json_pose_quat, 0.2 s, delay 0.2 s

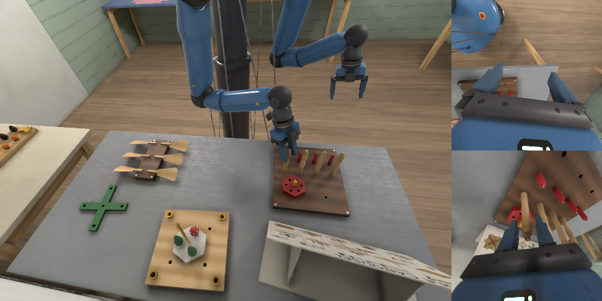R 390 -83 112, 34 3 -94, -8 100 0, 37. L 310 287 173, 19 6 -98, 73 66 18, 94. Base. Camera 717 -487 721, -59 28 -76, 51 86 -8
{"right": {"position": [0.390, -0.083, 0.112], "rotation": [0.175, -0.041, 0.984, 0.009], "gripper": 0.037}, "left": {"position": [0.310, 0.287, 0.173], "rotation": [0.073, 0.409, 0.907, 0.066], "gripper": 0.094}, "base": [0.000, 0.000, 0.000]}

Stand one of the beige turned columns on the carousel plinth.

{"right": {"position": [0.390, -0.083, 0.110], "rotation": [0.174, -0.045, 0.984, 0.010], "gripper": 0.000}}
